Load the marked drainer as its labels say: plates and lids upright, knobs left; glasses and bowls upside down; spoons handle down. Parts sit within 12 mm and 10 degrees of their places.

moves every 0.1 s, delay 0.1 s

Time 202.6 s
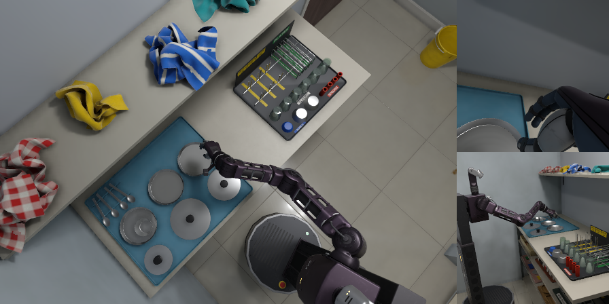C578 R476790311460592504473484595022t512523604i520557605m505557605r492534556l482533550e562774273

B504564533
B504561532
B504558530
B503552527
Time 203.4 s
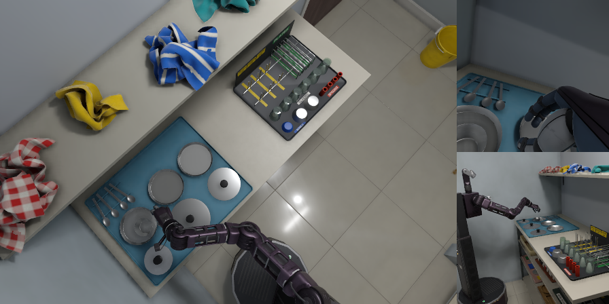C578 R427790238460592497456484588022t512523604i520557605m505557605r492534556l482533550e520774221

B502524512
B502517509
B501510505
hold
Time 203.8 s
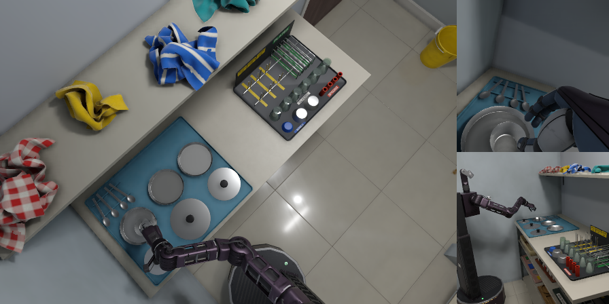C578 R418790222460592495452484586022t512523604i520557605m505557605r492534556l482533550e512774209

hold
hold
hold
hold
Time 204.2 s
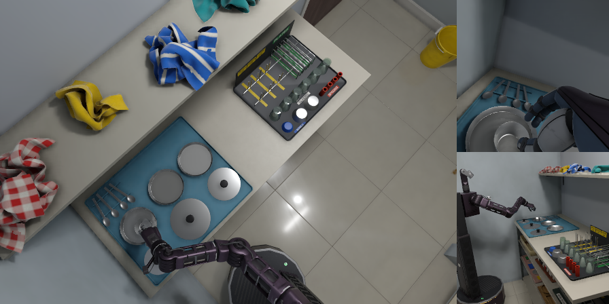C578 R418790222460591495452484586022t512523604i520557605m505557605r492534556l482533550e512774208

hold
hold
R501501499
R500508499
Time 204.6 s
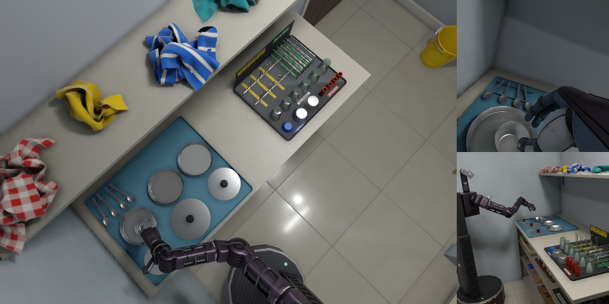C578 R418790221460591495452484586022t512523604i520557605m505557605r492534556l482533550e512774208

R498517499500501500500
R497525500500502500500
R497528500
R498525500500501500500
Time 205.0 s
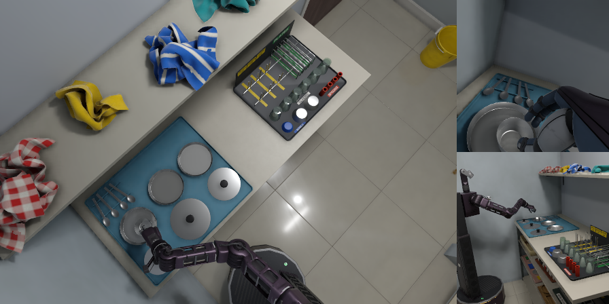C578 R417796222460592495453484587022t512523604i520557605m505557605r492534556l482533550e512776206

R499518500500501500500
R500509499
R500503499
hold
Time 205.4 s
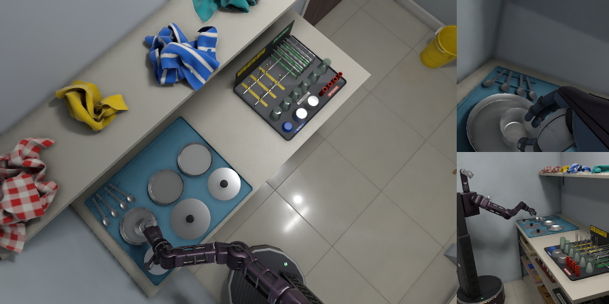C578 R416804222460592495454485587022t512523604i520557605m505557605r492534556l482533550e512779204

hold
hold
hold
hold
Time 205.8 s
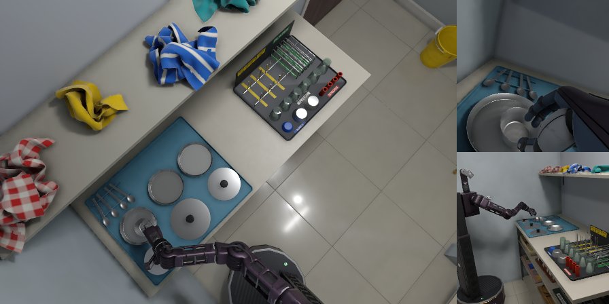C578 R416805222460592495454484587022t512523604i520557605m505557605r492534556l482533550e512779204

R501498499
hold
hold
hold
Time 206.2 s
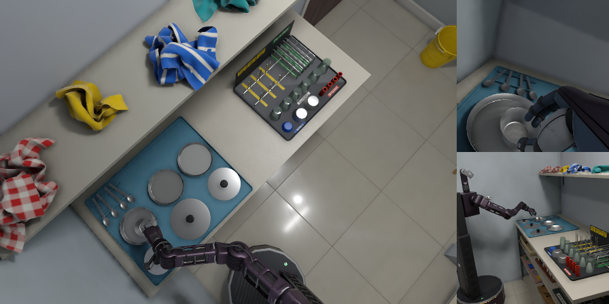C578 R416804222460592495454484587022t512523604i520557605m505557605r492534556l482533550e512779204

R498508498
R495517497
R493525496
R493527497
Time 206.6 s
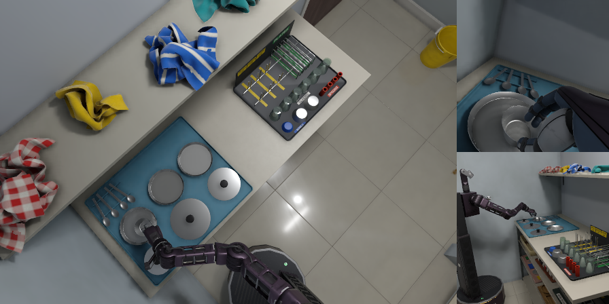C578 R415808222460592495454484587022t512523604i520557605m505557605r492534556l482533550e511779203

R494524498
R496517499
R498509499
hold
